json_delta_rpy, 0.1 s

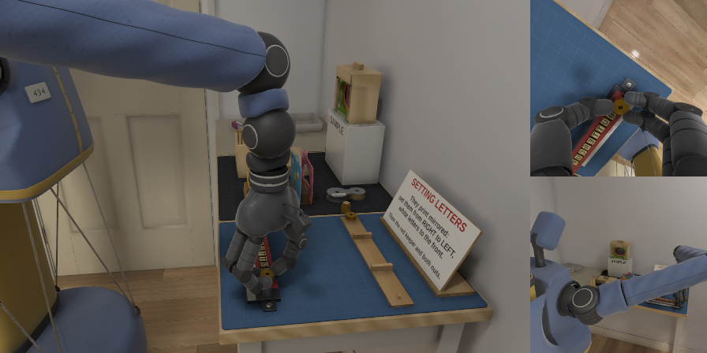R 761 -458 39, 0 0 -100, -74 -67 0, 13, tips 0 -19 157, 15 17 159, -15 17 159. Base. Camera 792 -1012 481, -6 91 -41, 100 7 0

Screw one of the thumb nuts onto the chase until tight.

{"arm": {"position": {"x": 0.4, "y": -0.7, "z": -0.5}, "rotation": {"roll": 0.1, "pitch": 0.0, "yaw": -9.4}, "grip": 0.00}}
